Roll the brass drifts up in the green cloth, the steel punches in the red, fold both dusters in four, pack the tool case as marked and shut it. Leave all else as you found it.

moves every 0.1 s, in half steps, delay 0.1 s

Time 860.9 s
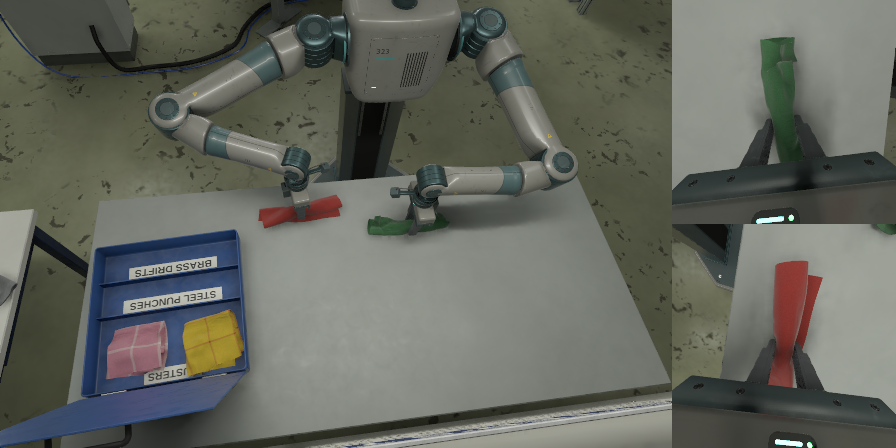C563 R481794404500600501526501403032e402714430 L570794393500600501488499599039e654729407

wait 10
R502496501 L502496501
R502494501 L502494501
R502490501 L502488501
R503484502 L502484501
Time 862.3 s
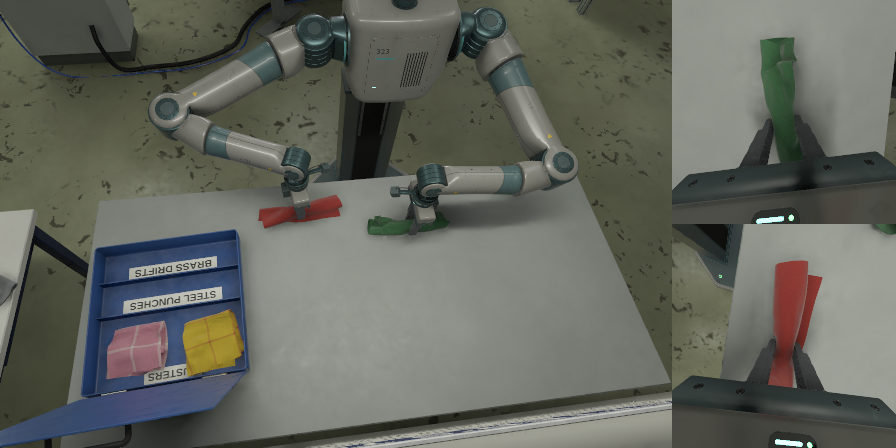C563 R481794403500600501526501403032e402714430 L570794393500600500488500599039e654729407

R503480504 L503480504
R503478504 L503478504
R501478503 L503478504
R501478503 L501476503
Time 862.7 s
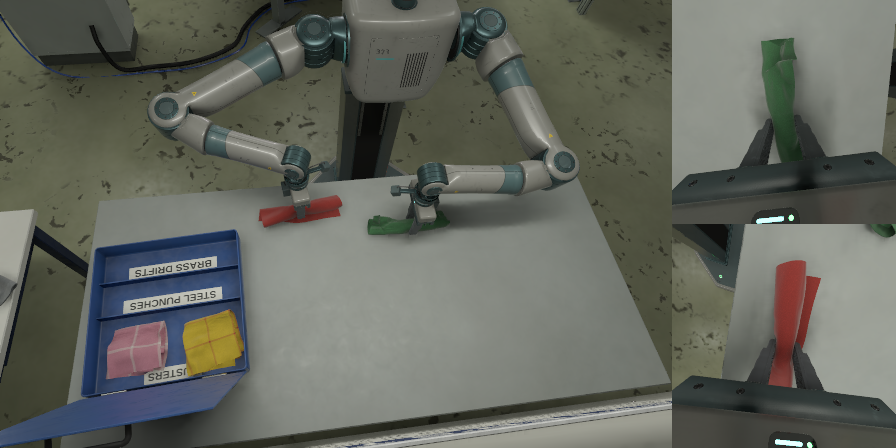C563 R482792404500600501526501403031e402713430 L570792393500600500488500599039e654727406

R501480503 L501480503
R501484503 L501482503
hold
hold
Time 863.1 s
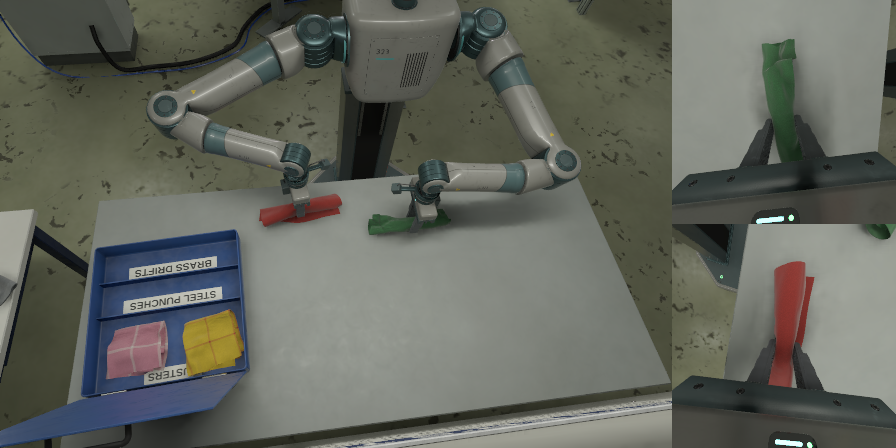C563 R481790404500600501526501403031e402712430 L570790393500600500488500599039e654726406

R503494502
hold
hold
hold
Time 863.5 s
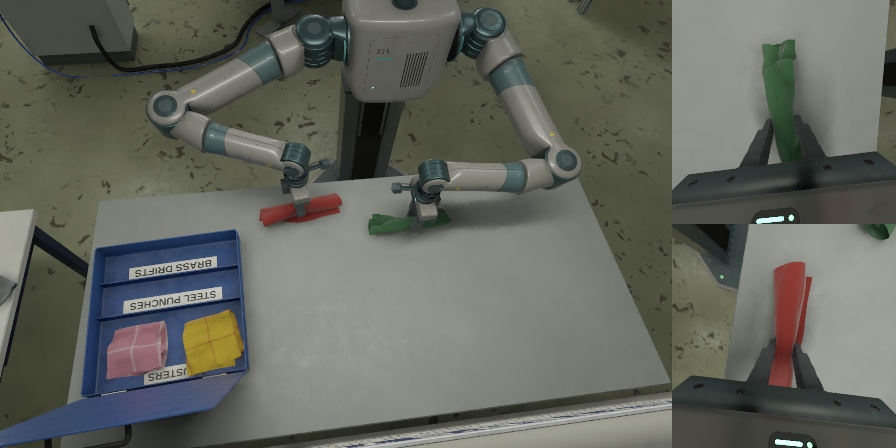C563 R482790403500600501526501403031e402712430 L570789393500600500488500599039e654726406

R502486501 L503488504500498500500
R503476499 L504480505e502484497
R505462496498498499500 L506468506500496500500
R508452493 L510460508500496500500
R509446491 L511456509500494500500
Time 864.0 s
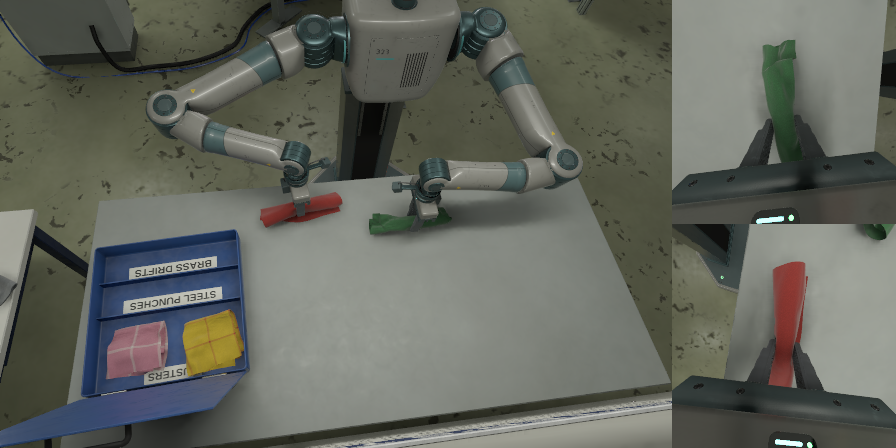C563 R482787403500600500526500404031e402711430 L570787393500600500487500599039e654723406

R511442488 L511452509
R515442485499498502500 L513450510500494500500
R521444479 L516450511500494500500
R531448469499496502500 L520454513500492500500
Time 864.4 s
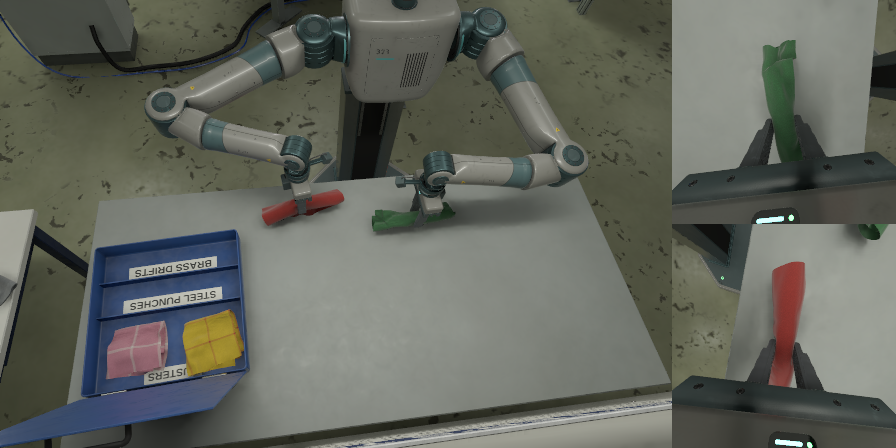C563 R483779401500600500527500404031e403708427 L572780394500600500484500599039e656720405

R540452461500496500500 L523456515500490500500
R548458451500496500500 L526458519500490500500
R552462449498496499500e549486440 L528460520500490500500
R553464447498496499500e548484442 L528460520500490500500
